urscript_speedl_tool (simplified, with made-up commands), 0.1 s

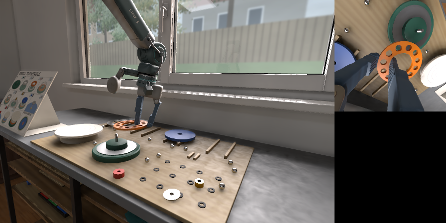R -98 165 621, -17 98 2, -98 -17 5, 28. Camera 251, 1 19 98, 100 -3 0

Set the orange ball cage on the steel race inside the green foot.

speedl(in_tool([0.205, 0.055, -0.030, 0.09, 0.00, 0.00]), a=5)
rq_move(200)
